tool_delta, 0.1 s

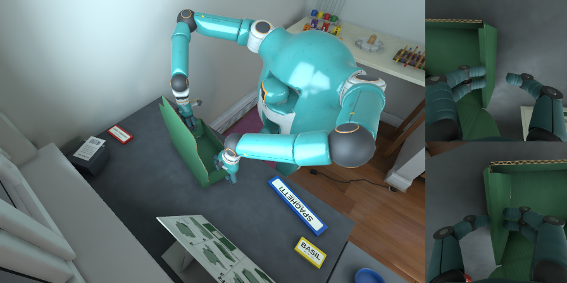R -107 789 735, 10 98 -17, 51 -19 -84, 19, tips 0 -17 128, 12 19 129, -12 19 129. L 48 765 477, -11 98 18, 51 21 -83, 30, tips 0 24 130, 12 -23 130, -12 -23 130. Base. Camera 838, 0 77 64, 100 -1 0

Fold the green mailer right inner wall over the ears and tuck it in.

R499497508509500500501t500500500i500500501m500499501 L500502506498500500503t500500500i500498503m500496503 B500500500
